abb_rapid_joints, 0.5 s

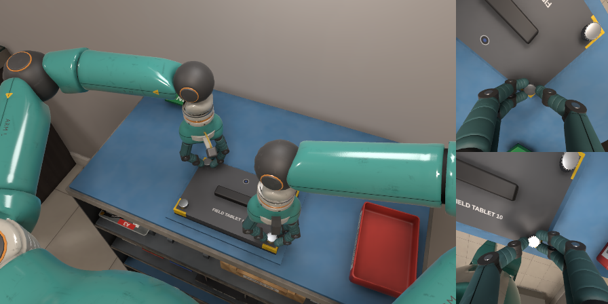R joints 149 64 -104 133 112 -68 156, 355 -99 54, -1 -1 -100, 40 -91 0, 11, tips 0 -13 145, 12 14 147, -12 14 147. L joints 122 60 -77 110 -79 89 -152, 471 98 53, 1 0 -100, -65 76 -1, 10, tips 0 13 145, 12 -13 146, -12 -14 146. Torso joints 358. Base. Camera 64 -163 700, 55 27 -79, 41 -91 -4
T_ROB_R: MoveAbsJ [148.9,63.7,-104.2,132.6,112.1,-67.8,156.2], vmax, fine, tool0;
T_ROB_R: g_MoveTo 10.7;
T_ROB_R: Set_thumb [0.0,-13.4,145.4];
T_ROB_R: Set_index [11.5,14.4,146.9];
T_ROB_R: Set_middle [-11.5,14.4,146.8];
T_ROB_L: MoveAbsJ [121.7,60.2,-76.6,110.0,-78.6,89.0,-152.2], vmax, fine, tool0;
T_ROB_L: g_MoveTo 10.0;
T_ROB_L: Set_thumb [0.0,13.4,145.3];
T_ROB_L: Set_index [11.5,-13.4,146.3];
T_ROB_L: Set_middle [-11.5,-14.0,146.2];
Set_torso [357.8];
Set_base [0.0,0.0,0.0];

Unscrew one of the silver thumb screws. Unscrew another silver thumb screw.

T_ROB_R: MoveAbsJ [143.0,65.0,-96.8,133.3,110.0,-72.7,96.6], vmax, fine, tool0;
T_ROB_R: g_MoveTo 0.0;
T_ROB_R: Set_thumb [0.0,-0.4,140.0];
T_ROB_R: Set_index [11.5,4.4,143.3];
T_ROB_R: Set_middle [-11.5,3.2,143.0];
T_ROB_L: MoveAbsJ [125.2,60.2,-80.7,109.9,-77.0,86.7,-90.9], vmax, fine, tool0;
T_ROB_L: g_MoveTo 0.0;
T_ROB_L: Set_thumb [0.0,-0.6,138.9];
T_ROB_L: Set_index [11.5,-3.7,142.9];
T_ROB_L: Set_middle [-11.5,-4.3,142.1];
Set_torso [356.5];
Set_base [0.0,0.1,0.0];
